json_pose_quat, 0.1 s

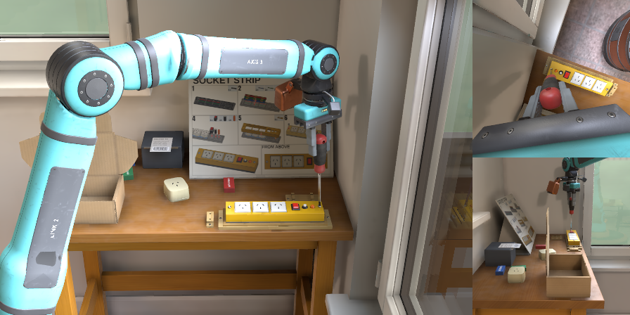R 780 -256 212, 3 -9 -100, -96 29 -5, 31. Base. Camera -409 -989 918, 68 57 -47, 64 -77 0
{"arm": {"position": [0.780, -0.256, 0.212], "rotation": [0.017, 0.595, -0.802, 0.045], "gripper": 0.031}, "base": [0.000, 0.000, 0.000]}

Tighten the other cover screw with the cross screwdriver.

{"arm": {"position": [0.780, -0.256, 0.211], "rotation": [0.007, 0.355, -0.934, 0.037], "gripper": 0.022}}
